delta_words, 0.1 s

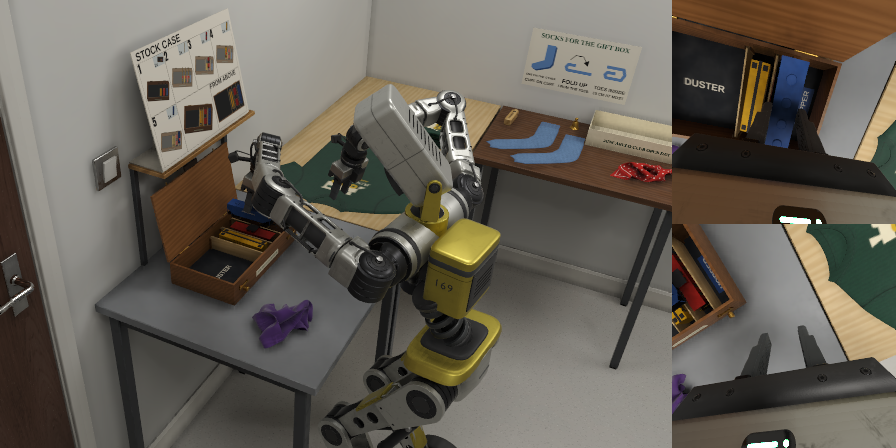R 68 1037 1748, -22 96 19, 66 0 75, 39. L -180 1061 1694, -24 97 10, 41 0 91, 34. Base. Camera 1199, 3 55 84, 100 -6 0

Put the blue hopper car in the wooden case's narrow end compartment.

R right 0 L right 14 down 5 away 34 tipaway 0 close 4 B500500500
